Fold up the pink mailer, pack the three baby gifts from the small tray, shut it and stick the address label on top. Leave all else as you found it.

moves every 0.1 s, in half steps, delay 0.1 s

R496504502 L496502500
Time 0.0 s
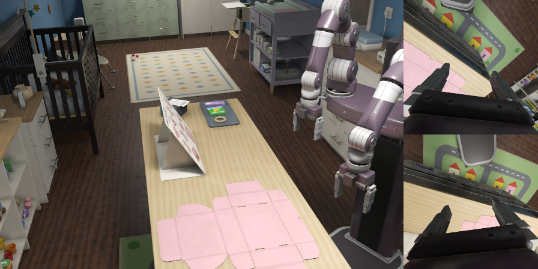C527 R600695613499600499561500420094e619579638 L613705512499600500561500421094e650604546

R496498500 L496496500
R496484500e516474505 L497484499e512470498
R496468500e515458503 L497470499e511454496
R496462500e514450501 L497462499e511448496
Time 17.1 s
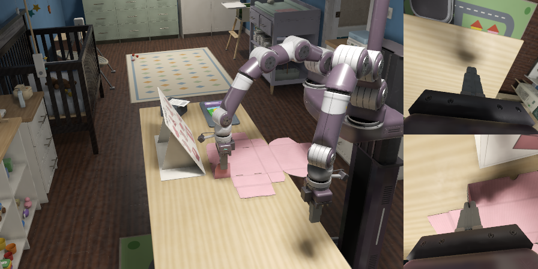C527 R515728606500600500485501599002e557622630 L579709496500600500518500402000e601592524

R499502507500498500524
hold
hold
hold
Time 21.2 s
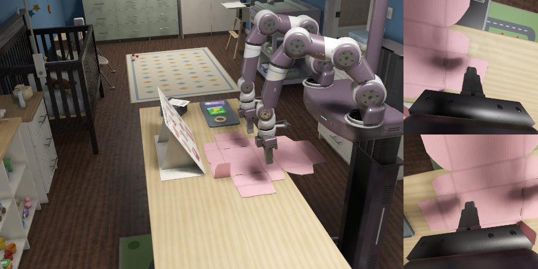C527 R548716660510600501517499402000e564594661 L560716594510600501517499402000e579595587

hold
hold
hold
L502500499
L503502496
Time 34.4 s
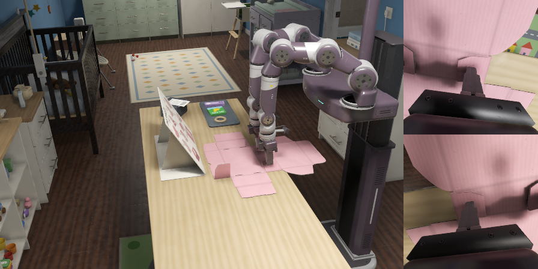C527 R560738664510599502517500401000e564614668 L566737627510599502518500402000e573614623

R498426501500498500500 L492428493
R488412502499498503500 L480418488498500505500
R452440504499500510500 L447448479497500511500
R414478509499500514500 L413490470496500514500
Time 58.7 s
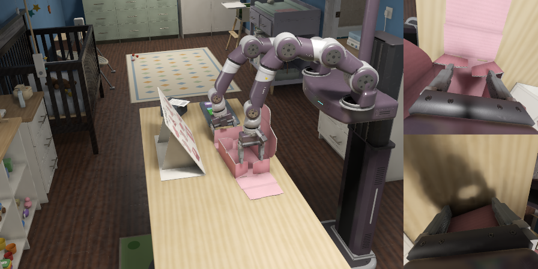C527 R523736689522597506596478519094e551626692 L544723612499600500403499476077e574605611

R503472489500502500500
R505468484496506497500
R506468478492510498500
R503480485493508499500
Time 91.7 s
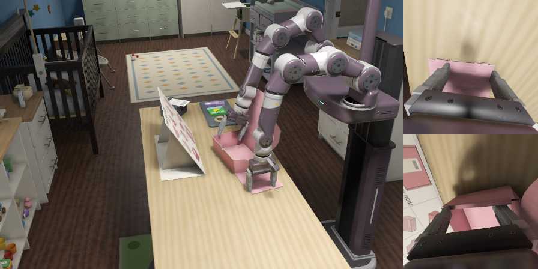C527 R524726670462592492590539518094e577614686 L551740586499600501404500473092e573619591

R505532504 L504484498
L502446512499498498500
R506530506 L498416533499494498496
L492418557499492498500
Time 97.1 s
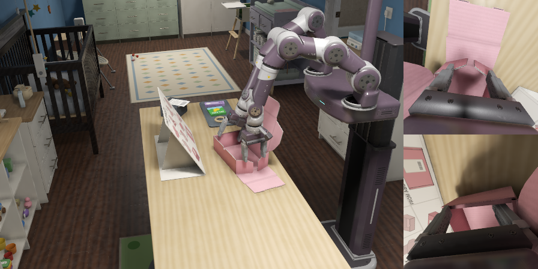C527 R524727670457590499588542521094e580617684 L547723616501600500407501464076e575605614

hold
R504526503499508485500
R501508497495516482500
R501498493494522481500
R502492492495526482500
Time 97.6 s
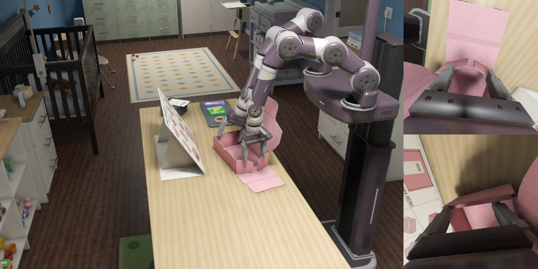C527 R524726670460592499591539515094e577615683 L547723616501600500407501464075e575605614

R503486494496526484500 L500522500500500500500
R503486496496524484500
R502494499499514489500
hold
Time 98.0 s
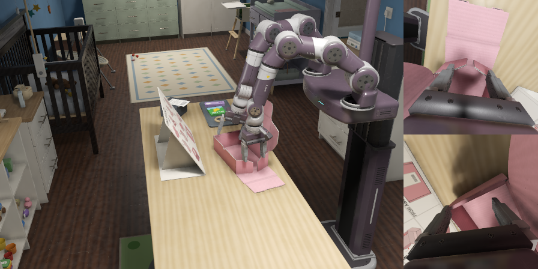C527 R524723668472596502596528496094e567606678 L547723616500600500407500464074e575604614

hold
hold
hold
hold
R496504497
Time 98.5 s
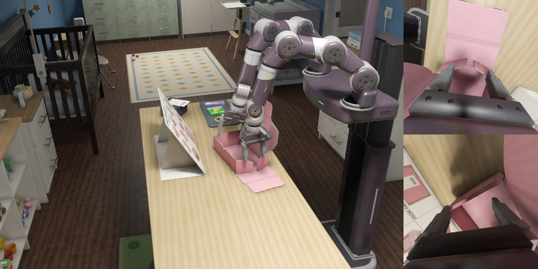C527 R524723668473596502596527495094e566606678 L547723616500600500407500464074e575604614

hold
hold
hold
R488502502497516495495 L499520503
R480500504496530489490 L498518505502500499497
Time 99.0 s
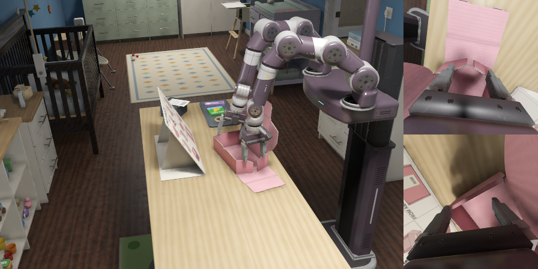C527 R524723668473596502596527495094e566606677 L547723616500600500407500464074e575604614

R480502509495532487500 L498518508
R481502506495532487495 L496518509499500498497
R481500503495532487500 L495518512
R481500503493534488493 L497516511
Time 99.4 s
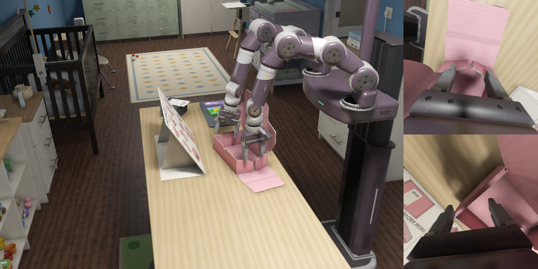C527 R520722669484599504594517471079e560606678 L546724617500600499407499463066e575604615

R483502502494534489500 L497516511
R488504502495534491492 L499518510
R489506501496534493500 L499518507
R492508502497534495490
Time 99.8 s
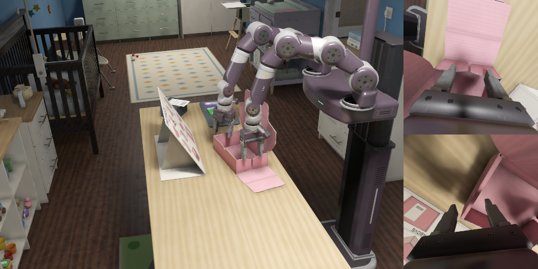C527 R517722670493600503585507447064e558609681 L546723619499600499407499463066e575605617

R496508500497536495500 L501516502
R497508499496536497491
R497510499497534499500
R499510498499534498491
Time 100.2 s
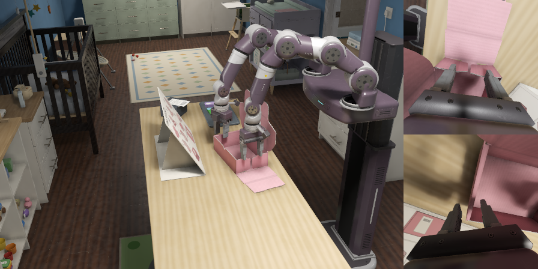C527 R515723670498600501567503426045e557612682 L545724620500600499407499463067e575605617

R499510498499534498500
R497510499497534499494
R497508499497528499500
R499506498499520498500
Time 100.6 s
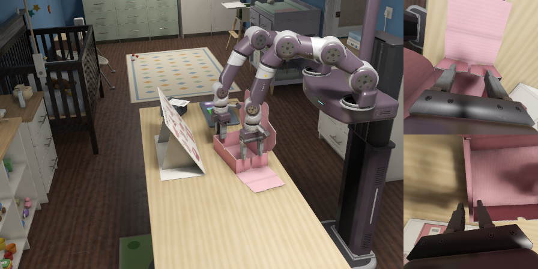C527 R515725670499600500545501411030e556614682 L545724620500600499407499463067e575605617

R499504498499512498500
hold
hold
hold
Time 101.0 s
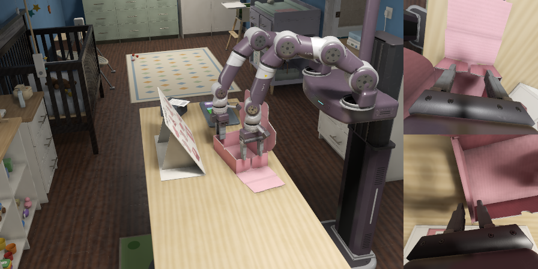C527 R514725670500600500536499407030e556615682 L545724620500600499407499463067e575605617

hold
R503502501
hold
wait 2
R500504500501500502485
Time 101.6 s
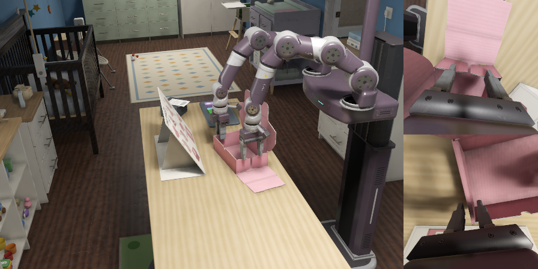C527 R515725670500600500536499407030e556615682 L545724620500600499407499463067e575605617

R500506500501500502470
hold
L502514499
L502500499
L502486499
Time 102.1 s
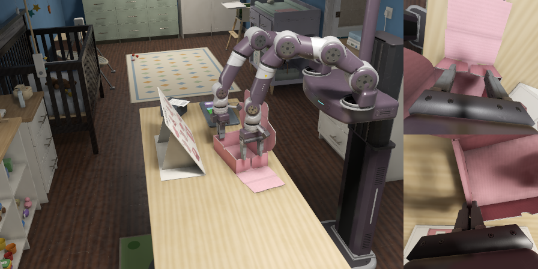C527 R515725670500600500536500407009e556615682 L545724620500600499407499463067e575605617

L502470499
R504504500 L503464496502502499508
R510504497500504500500 L501476481502506499500
R515504494500510500500 L497490465500510500517
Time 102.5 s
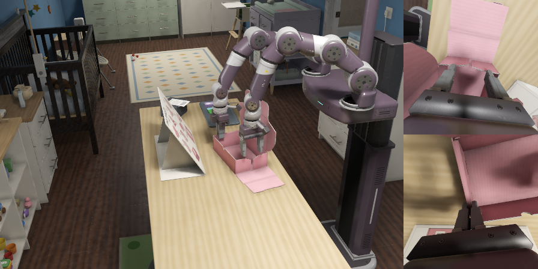C527 R514725670500600500536500407009e556614682 L545718619500600500407500464069e577600616

R521504488500518500500 L493498447500518500500
R525504487500522500500 L492502431500524500508
R526502486500522500500 L492506427500524500500
R525504487500518500500 L492508431498522501500
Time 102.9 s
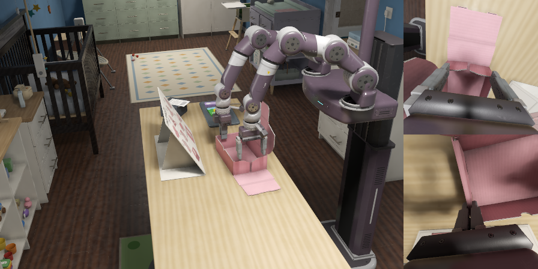C527 R518726668499600500525500403009e557613680 L543716608501600500403501476094e577599608

R514510492500510500500 L497508445498514501500
R506516499 L506508460500506500500
L506506481
hold
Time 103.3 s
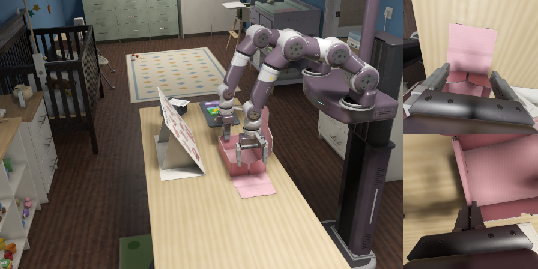C527 R521726666499600500517500401009e558612679 L543718596500600501401501488094e577601600

hold
hold
hold
hold
L503500501
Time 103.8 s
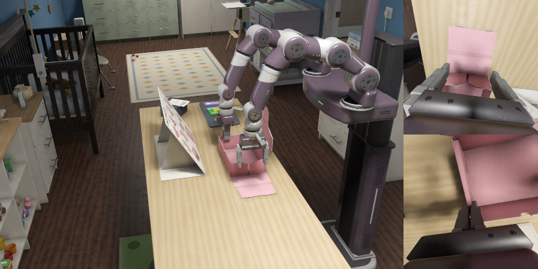C527 R521726666499600500517500401009e558612679 L543718595500600500401500488094e577602600

hold
L503500501
hold
hold
L505506477
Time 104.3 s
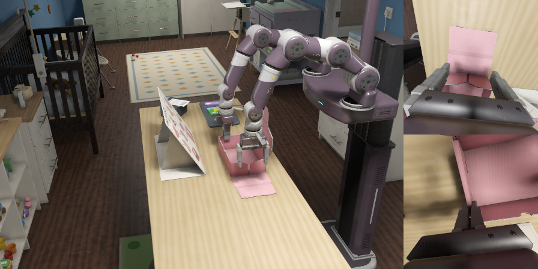C527 R521726666499600500517500401009e558612679 L543717595500600500401500488094e577601600

L510510451498502501500
R504518500 L514520431
L519530414500502500500
L519540410500502500500
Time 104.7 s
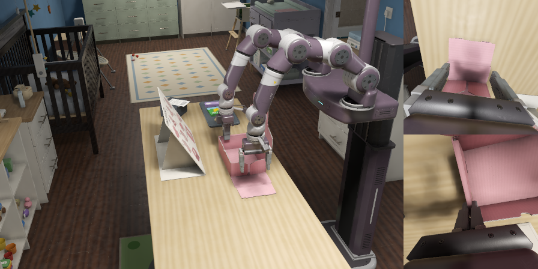C527 R521726666499600500517500401009e558612679 L545720585500600500401500489094e578603593

L517550415
L514568438497502499500
L509580463
L504562486
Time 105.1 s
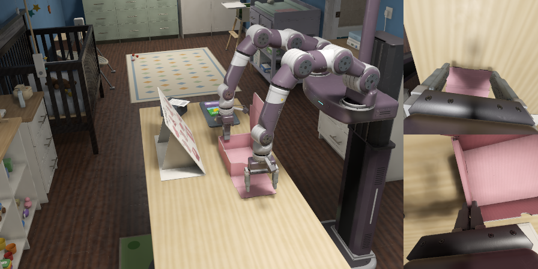C527 R521726666499600500517500401009e558612679 L549731568501600501400501490094e578613580

L501534497
L500516500
L500510500
L500510500
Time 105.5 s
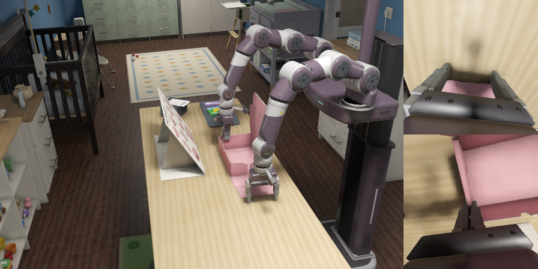C527 R521726666499600500517500401009e558612679 L549740566501600500400501490094e577621578

L499510503
hold
hold
L501504502
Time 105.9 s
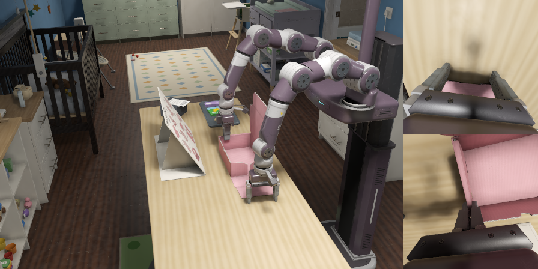C527 R521726666499600500517500401009e558612679 L549741566500600499400500490094e577622578

L499500503
L497500511
L496502518
L498504517
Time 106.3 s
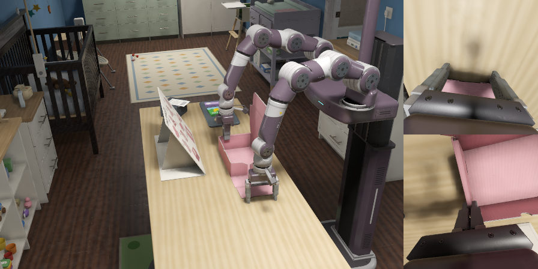C527 R521726666499600500517500401009e558612679 L549741567500600499400500490094e576622579

L500502512
L500500509502502504500
L500496509501502506500
L501490513500498512500
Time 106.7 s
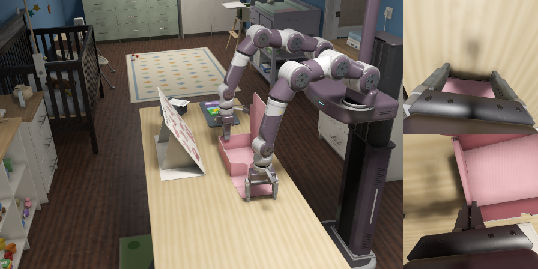C527 R521726666499600500517501401009e558612679 L549740568499600499401498489094e576621580

L498484517498494517500
L498482517500490512500
L495478516502486504500
L493468520504482495500
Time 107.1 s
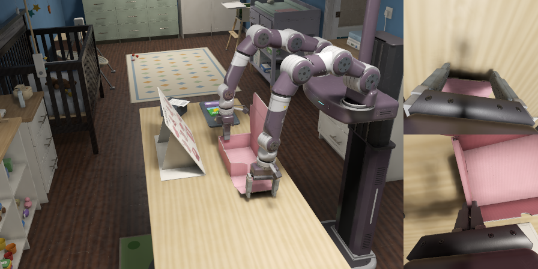C527 R521726666499600500517501401009e558612679 L548736570490599497402489481094e578616581

L489458529506482490500
L483458544504488491500
L481464554503492494500
L483478560
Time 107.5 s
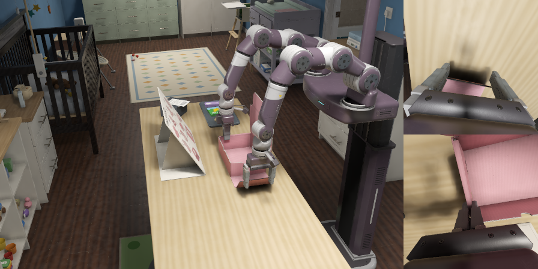C527 R521726666499600500517500401009e558612679 L546727576496600498404496472094e577609586

L484494561502498495500
L487520543502498492500
L493544520503498489500
L497552506506498481500
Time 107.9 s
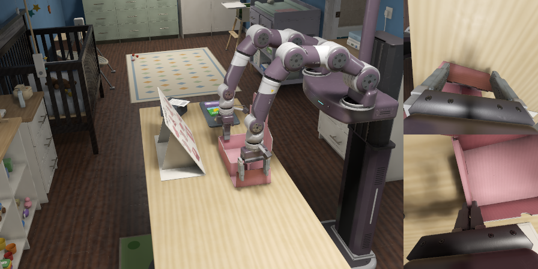C527 R521726666499600500517500401009e558612679 L543728587502600500404502471094e575609594

L500550500506500474500
L502536499505502477500
L502520504504502482500
L499510507504502491500
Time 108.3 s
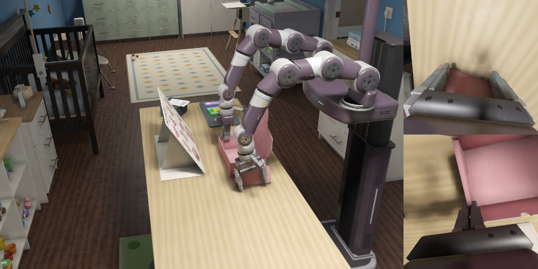C527 R521726666499600500517500401009e558612679 L543736587520598503406520473094e570623593

L498504508502504499500
L498496508501504502500
L499488507
L499480510
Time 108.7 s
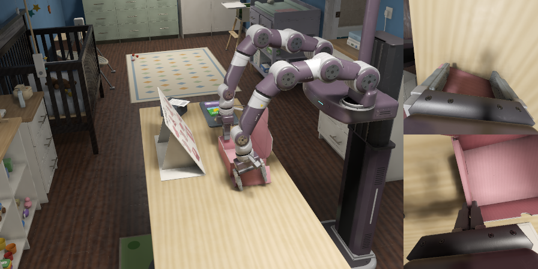C527 R521726666499600500517500401009e558612679 L543736588523597503406523476094e570626594

L498474513501498502500
L495468521505494502500
L494468526510490501500
L495480521
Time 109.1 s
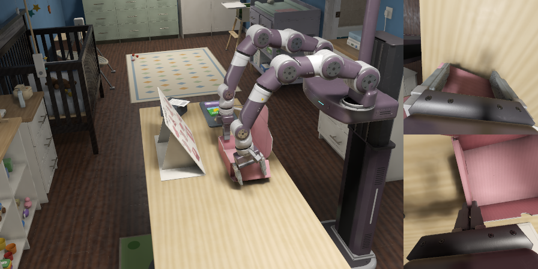C527 R521726666499600500517500401009e558612679 L543729590522597506406523473094e570620595

R504516500499500498500
hold
hold
L493492529505486502500
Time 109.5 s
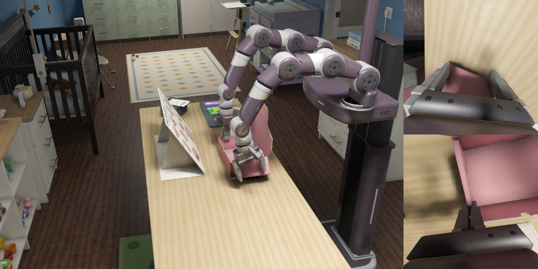C527 R521726666499600500517500401009e558612679 L543727591522597508407523471094e571618595

L488478552507472501500
L486480567505468497500
L487488571503468496500
L489500568500468496500
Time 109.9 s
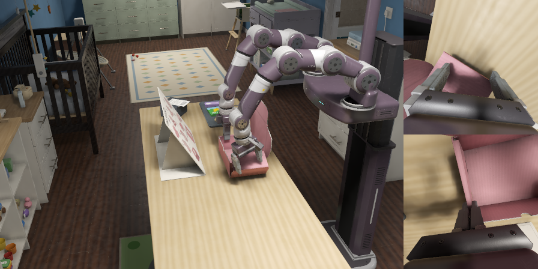C527 R521726666499600501516501401009e558612679 L540721600519597513415523452093e571613598

L490514560497468495500
L494524547495472498500
L499532535493476504500
L503540521489482508500
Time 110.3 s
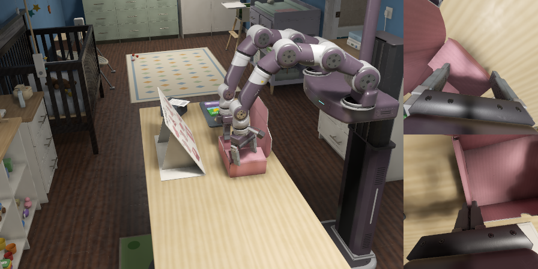C527 R521726666499600500516500401009e558612679 L538719611511599510429515431093e572609606

L506544511484490513500
L507546505485498515500
L509544500485504515500
L509542495487506514500
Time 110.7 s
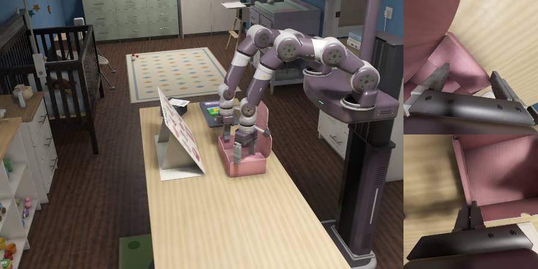C527 R521726666498600500516500401009e558612679 L537722613492600497434492426094e574606612

L509540495491506512500
L510536497493506513500
L515536499496510514500
L518534495496514514500
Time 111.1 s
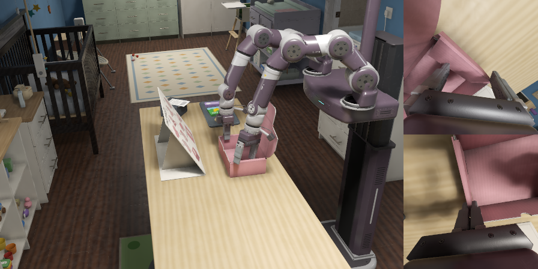C527 R521726666499600500516500401009e558612679 L536724613474596488433473431094e580608616

L520528491496520500500
L521524488495526482500
L520522487494530473500
R502516499 L517520486495528475500
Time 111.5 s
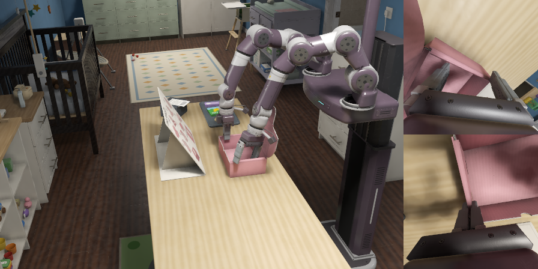C527 R521726666499600500516500401009e558612679 L537725612470595488423469445094e587611616

L515522490501506486500
L512522493507480496500
L512516498508468502500
L513508502508468507500
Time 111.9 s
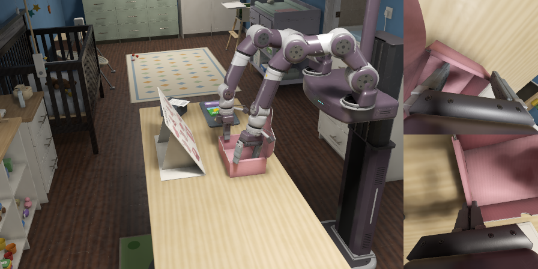C527 R521726666499600499516500401009e558612679 L537724612473596489423472443094e583608615

L507494508505478509500
L503486510501490506500
L500492512495506503500
L500504512490522499500
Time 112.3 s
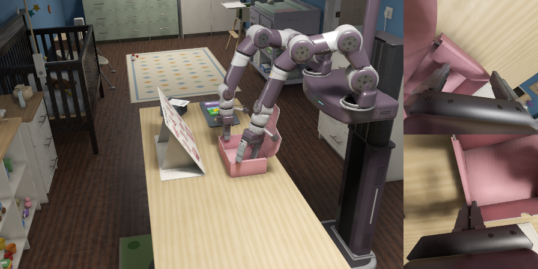C527 R521726666499600500517500401009e558612679 L538723614469594488433470433094e589609616

L500512504487532498500
L503514494487534498500
L506512483487534498500
L511512474485534497500
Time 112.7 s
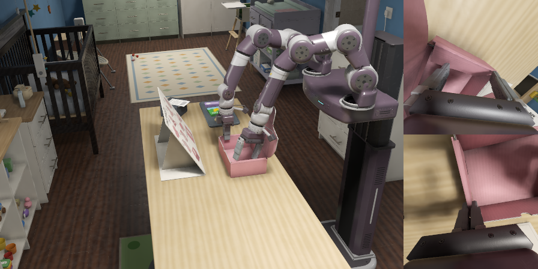C527 R521726666499600499516499401009e558612679 L537723615467594489419466452094e589610617

L511512471485526497500
L514516472486518496500
L500514488491514500500
L504520491492510498500
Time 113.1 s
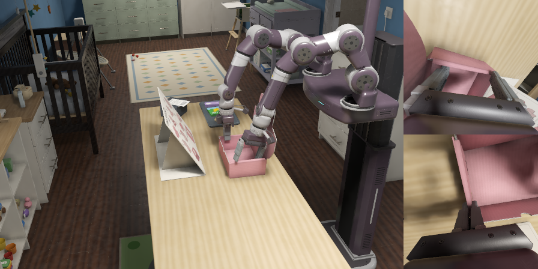C527 R521726665500600499515499401009e558612679 L538724612466593488413464467094e590611616

L504528491492508498500
L505532488493508499500
L505530488
L506528490
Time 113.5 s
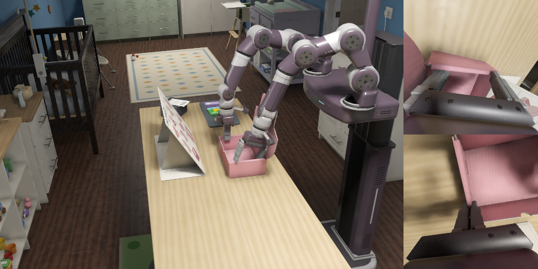C527 R521726665499600499515499401009e558613678 L538726612464592487412462473094e592613616

hold
hold
R500516509 L499516498506484494500
L495504503512472493500
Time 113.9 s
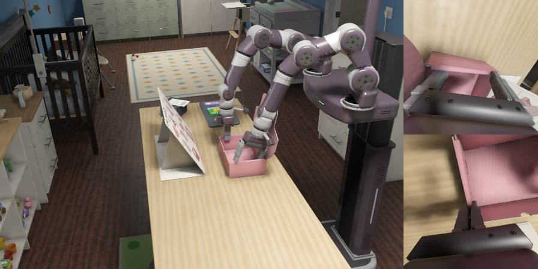C527 R521726665499600499515499401009e558613679 L538726612464592487412461472094e593614616

L495484507509482488500
L496462509506496483495
L500452512506502481500
L500452509503504480474
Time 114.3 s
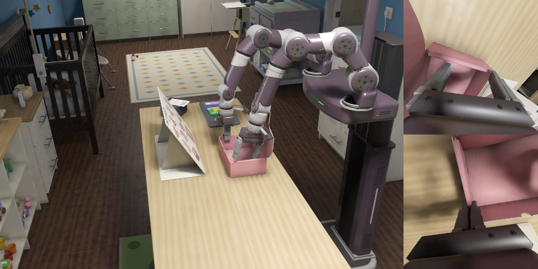C527 R521726665499600499516499401009e558612679 L537720613473596490413471461089e584606616

L501464490505506479500
L502478471507508476500
L506484458513510477472
L514484442519510480500
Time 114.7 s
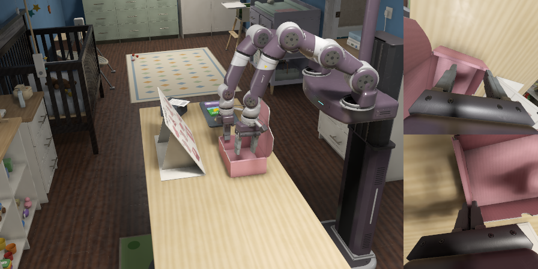C527 R521726666499600499516499401009e558612679 L537712610489599495407488464048e577596613

L523486430526506486477
L534490429530502493500
L551494435531502499494
L568498449531502503500
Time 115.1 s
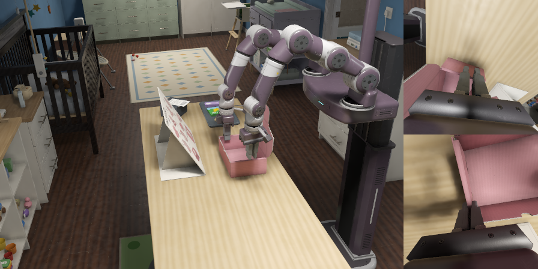C527 R521726665499600499516499401009e558612679 L544709594498599516406503467002e579594596

L580502472531500506495
L588506495530500504500
L588512515530502504500
L586518532528502505500
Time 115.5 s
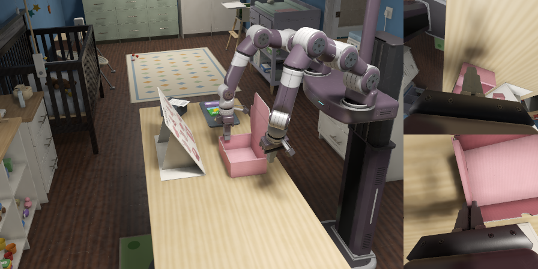C527 R521726665499600499516499401009e558612679 L562709589494592539405507468000e586593580

L557516553520500503500
L510510577512500500500
L470506566
L442504527
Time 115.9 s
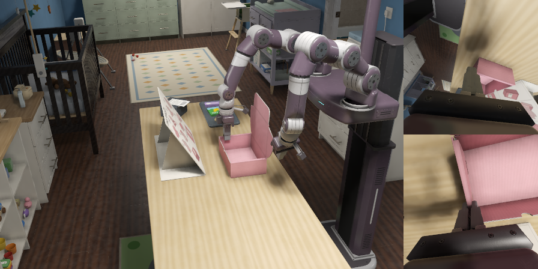C527 R521726665499600499516500401009e558612679 L570712601492586551405509470000e587596577

L431502499
L434502495
L442502502
L450502514
